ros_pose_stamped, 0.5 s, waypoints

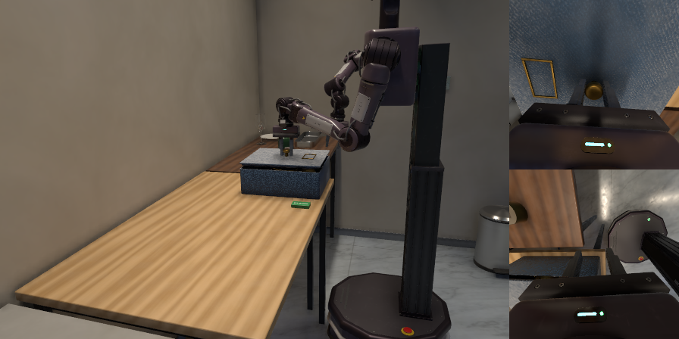R 280 -225 927, 14 0 -99, -99 0 -14, 45. L 454 0 936, 0 0 -100, 100 0 0, 31. Base. Camera 59 1607 1333, 31 -91 -27, -95 -31 -4
right_pose: {position: {x: 0.2798, y: -0.2253, z: 0.9270}, orientation: {x: -0.707, y: 0.704, z: -0.050, w: 0.047}}
right_gripper: {position: 0.0452}
left_pose: {position: {x: 0.4536, y: 0.0003, z: 0.9362}, orientation: {x: -0.706, y: -0.708, z: 0.000, w: 0.002}}
left_gripper: {position: 0.0309}
base: {forward: 0.0000, left: 0.0000, turn_left: 0.000}

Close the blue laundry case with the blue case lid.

right_pose: {position: {x: 0.2796, y: -0.2253, z: 0.9271}, orientation: {x: -0.707, y: 0.704, z: -0.051, w: 0.047}}
left_pose: {position: {x: 0.4545, y: 0.0006, z: 0.9260}, orientation: {x: -0.709, y: -0.705, z: 0.000, w: 0.002}}
left_gripper: {position: 0.0000}
base: {forward: 0.0000, left: -0.0002, turn_left: 0.000}
